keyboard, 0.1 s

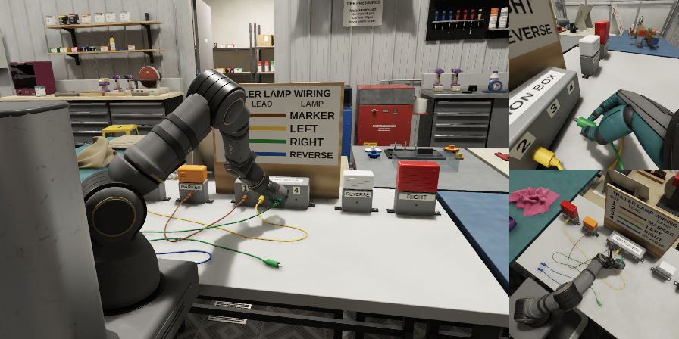R 57 413 1037, 0 76 66, 95 20 -23, 4, tips 13 27 104, 14 50 105, 5 38 53. Base. Camera 463, -1 29 96, 100 3 0

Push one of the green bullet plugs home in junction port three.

> f1 w1 x3
